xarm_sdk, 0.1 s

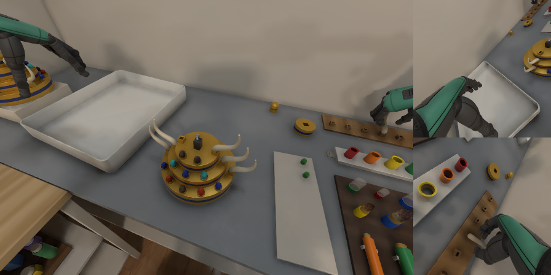R 587 -621 60, 15 -47 -87, 48 80 -35, 24, tips 15 27 125, 24 66 125, 6 66 125, -10 40 66, -22 39 59. L 563 303 223, 0 0 -100, -79 61 0, 96, tips 15 12 123, 21 -106 124, 4 -106 125, -13 -107 122, -28 -104 102. Base. Head -3 31. Camera 201 -5 405, 70 -4 -72, -5 -100 1
right.set_servo_cartesian([587.1, -621.2, 60.2, -158.0, 20.3, 157.2])
right.set_gripper_position(214)
right.move_thumb(15.1, 27.0, 124.6)
right.move_index(23.5, 66.0, 125.1)
right.move_middle(6.4, 66.3, 125.5)
right.move_ring(-9.6, 39.7, 65.7)
right.move_little(-21.6, 39.4, 59.3)
left.set_servo_cartesian([562.8, 303.1, 223.1, -180.0, -0.2, -127.6])
left.set_gripper_position(850)
left.move_thumb(15.1, 12.0, 123.1)
left.move_index(21.1, -105.7, 124.2)
left.move_middle(4.0, -106.2, 125.3)
left.move_ring(-12.5, -106.9, 121.5)
left.move_little(-28.1, -104.4, 102.2)
base.move(0.0, 0.0, 0.0)
head.move(-3.0, 31.0)

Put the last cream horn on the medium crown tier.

right.set_servo_cartesian([587.5, -621.4, 57.5, -158.0, 20.4, 157.2])
right.set_gripper_position(212)
right.move_thumb(15.2, 26.9, 124.6)
right.move_index(23.5, 66.1, 125.1)
right.move_middle(6.4, 66.3, 125.4)
right.move_ring(-9.7, 40.1, 64.9)
right.move_little(-21.4, 39.2, 59.6)
left.set_servo_cartesian([562.7, 303.1, 223.2, -180.0, -0.2, -127.6])
